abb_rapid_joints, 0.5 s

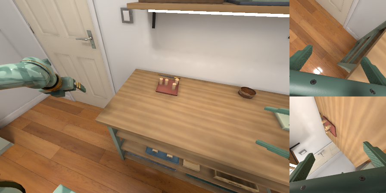R joints 51 91 -52 124 126 -25 -109, 491 -287 180, 60 65 -46, -50 -14 -85, 110. L joints 51 101 -47 128 81 -79 -84, 440 496 155, 48 31 -82, 54 -84 -1, 110. Torso joints 257. Base. Head 19 43. Camera 179 27 497, 69 24 -68, 32 -95 0
T_ROB_R: MoveAbsJ [50.7,91.2,-51.9,123.6,126.3,-24.7,-108.7], vmax, fine, tool0;
T_ROB_R: g_MoveTo 110.0;
T_ROB_L: MoveAbsJ [50.6,100.5,-46.7,128.4,80.7,-79.1,-84.3], vmax, fine, tool0;
T_ROB_L: g_MoveTo 110.0;
Set_torso [257.1];
Set_base [0.0,0.0,0.0];
Set_head [19.0,43.1];

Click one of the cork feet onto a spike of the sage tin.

T_ROB_R: MoveAbsJ [50.7,91.2,-52.0,123.5,126.6,-24.7,-109.0], vmax, fine, tool0;
T_ROB_L: MoveAbsJ [50.6,100.4,-46.6,128.4,80.7,-79.3,-84.2], vmax, fine, tool0;
Set_base [55.5,-29.0,-8.1];
